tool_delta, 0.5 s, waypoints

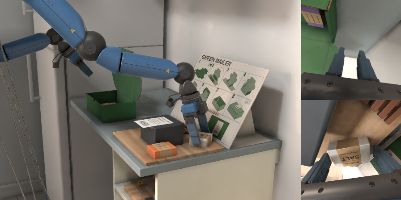R 175 470 1239, 28 95 -13, 42 0 91, 94. L -289 351 1751, 58 77 28, -43 0 90, 30. Base. Camera 1350, 0 27 96, 100 0 0

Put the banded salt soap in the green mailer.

R503500505500500500480 L500501499500500500500 B500500500
